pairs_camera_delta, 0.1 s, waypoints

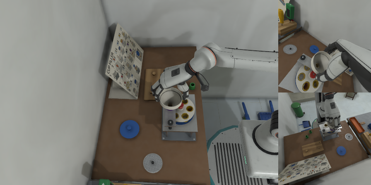R 155 21 1032, 10 56 82, -99 -1 12, 106, tips 22 4 177, 34 131 179, 8 131 178, -14 60 80, -31 59 72. Base. Camera 1173, -10 -54 -84

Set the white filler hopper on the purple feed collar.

position x=+0 y=+0 z=+0 grip=+3 thumb thumb_x=+0 thumb_y=-1 thumb_z=+0 index index_x=+0 index_y=+2 index_z=+0 middle middle_x=+0 middle_y=+2 middle_z=+0 ring ring_x=+0 ring_y=+0 ring_z=+0 little little_x=+1 little_y=+0 little_z=+0 | base forward=+0 left=+0 turn_left=+0.0
